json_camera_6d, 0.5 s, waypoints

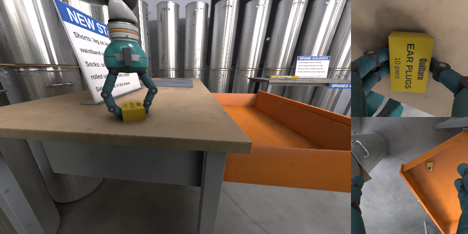R 401 -234 44, 0 94 34, -82 -19 53, 126, tips 0 -75 146, 12 74 147, -12 74 147. L -108 -21 326, 0 94 35, 93 -13 35, 45, tips 0 31 145, 12 -31 146, -12 -31 146. Base. Head 34 20. Camera 912, 0 -94 -34
{"right": {"position": [0.401, -0.234, 0.044], "rotation": [-0.566, 0.284, -0.774, -0.825, -0.193, 0.532], "gripper": 0.126, "thumb": [0.000, -0.075, 0.146], "index": [0.012, 0.074, 0.147], "middle": [-0.012, 0.074, 0.147]}, "left": {"position": [-0.108, -0.021, 0.326], "rotation": [-0.376, -0.322, 0.869, 0.926, -0.130, 0.353], "gripper": 0.045, "thumb": [0.000, 0.031, 0.145], "index": [0.012, -0.031, 0.146], "middle": [-0.012, -0.031, 0.146]}, "base": [0.000, 0.000, 0.000], "head": [0.602, 0.348]}

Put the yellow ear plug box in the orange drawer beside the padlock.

{"right": {"position": [0.401, -0.234, 0.044], "rotation": [-0.566, 0.284, -0.774, -0.825, -0.193, 0.532], "gripper": 0.126, "thumb": [0.000, -0.075, 0.146], "index": [0.012, 0.074, 0.147], "middle": [-0.012, 0.074, 0.147]}, "left": {"position": [-0.108, -0.033, 0.322], "rotation": [-0.376, -0.322, 0.869, 0.926, -0.130, 0.353], "gripper": 0.030, "thumb": [0.000, 0.020, 0.143], "index": [0.012, -0.022, 0.145], "middle": [-0.012, -0.022, 0.145]}, "base": [0.000, 0.000, 0.000], "head": [0.602, 0.348]}
